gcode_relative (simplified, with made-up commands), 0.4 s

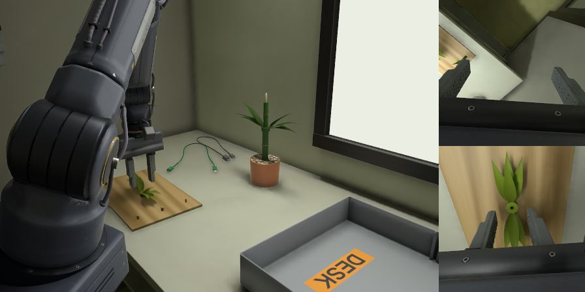R 436 -113 727, 0 0 -100, -76 65 0, 40. L 344 207 1030, 0 0 -100, 0 100 0, 110. Base. Camera -330 -507 1110, 91 23 -34, 23 -97 -2

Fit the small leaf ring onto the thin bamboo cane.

T1 G91 G1 X0.1 Y-0.4 Z-26.3 A0.0 B0.1 C0.0 S40.0
